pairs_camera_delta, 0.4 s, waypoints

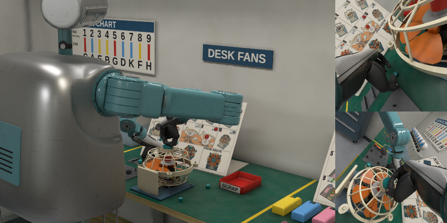R 4 125 1754, -2 97 24, -54 -21 81, 0, tips 18 40 105, 20 49 106, 7 45 63. L -49 216 1914, -1 97 23, -88 11 -46, 15, tips 17 -26 107, 17 -68 108, 7 -43 74. Base. Camera 1478, 1 -97 -23

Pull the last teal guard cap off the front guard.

R: position x=+1 y=+13 z=+1 rotation rx=-0.5 ry=+0.7 rz=-0.5 thumb thumb_x=+3 thumb_y=+19 thumb_z=-13 index index_x=+4 index_y=-17 index_z=-13 middle middle_x=+0 middle_y=+0 middle_z=+0 | L: position x=-10 y=-55 z=-42 rotation rx=+0.1 ry=-16.0 rz=-3.7 grip=+1 thumb thumb_x=+0 thumb_y=+0 thumb_z=+0 index index_x=+0 index_y=-1 index_z=+0 middle middle_x=+0 middle_y=+0 middle_z=+0 | base forward=+0 left=+0 turn_left=+0.0
